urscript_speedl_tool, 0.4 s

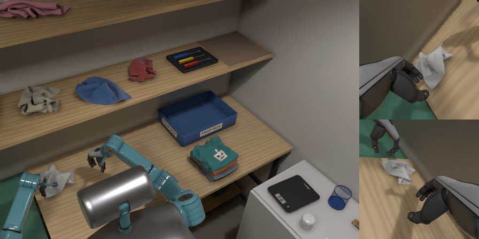R -343 1188 1022, -3 100 -4, -83 -1 56, 44, tips 15 17 124, 21 76 125, 4 76 125. L -573 1236 916, -1 100 1, 35 1 -94, 31, tips 15 -24 124, 21 -71 125, 4 -71 125. Base. Camera 1311, 3 65 76, 100 -4 0

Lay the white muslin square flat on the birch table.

speedl(in_tool([0.000, 0.000, 0.000, 0.00, 0.00, 0.00]), a=5) # right
rq_move(139) # right
set_thumb([0.000, 0.000, 0.000]) # right
set_index([0.000, 0.000, 0.000]) # right
set_middle([0.000, 0.000, 0.000]) # right
speedl(in_tool([-0.006, -0.008, 0.006, 0.15, 0.04, 0.40]), a=5) # left
rq_move(168) # left
set_thumb([0.000, 0.000, 0.000]) # left
set_index([0.000, 0.000, 0.002]) # left
set_middle([0.000, -0.002, 0.002]) # left
set_base([0.000, 0.000, 0.000])
